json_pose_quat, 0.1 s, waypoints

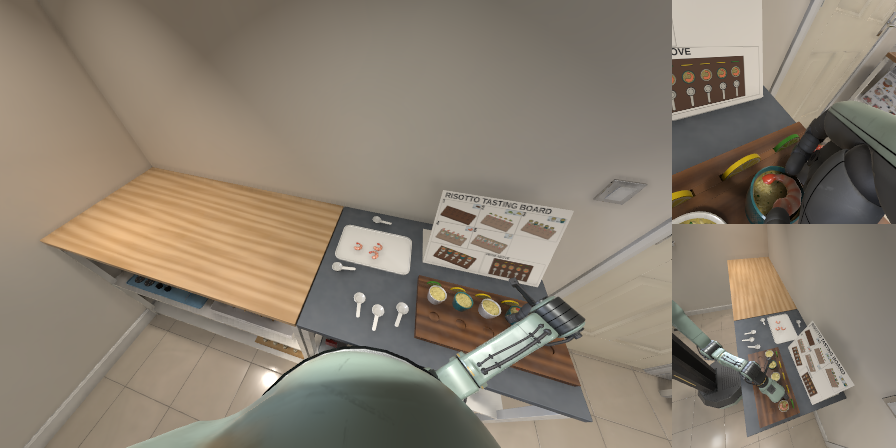R 526 -480 59, 15 9 -98, 48 -88 -1, 23, tips 23 27 129, 23 85 131, 8 53 84, -13 49 75. Base. Camera 107 21 787, 66 18 -73, 26 -96 0
{"arm": {"position": [0.526, -0.480, 0.059], "rotation": [0.025, -0.966, -0.244, -0.083], "gripper": 0.023, "thumb": [0.023, 0.027, 0.129], "index": [0.023, 0.085, 0.131], "middle": [0.008, 0.053, 0.084], "ring": [-0.013, 0.049, 0.075]}, "base": [0.000, 0.000, 0.000]}

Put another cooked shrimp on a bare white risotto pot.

{"arm": {"position": [0.526, -0.479, 0.067], "rotation": [0.027, -0.965, -0.249, -0.082], "gripper": 0.025, "thumb": [0.022, 0.025, 0.128], "index": [0.022, 0.088, 0.130], "middle": [0.008, 0.053, 0.088], "ring": [-0.013, 0.049, 0.080]}}
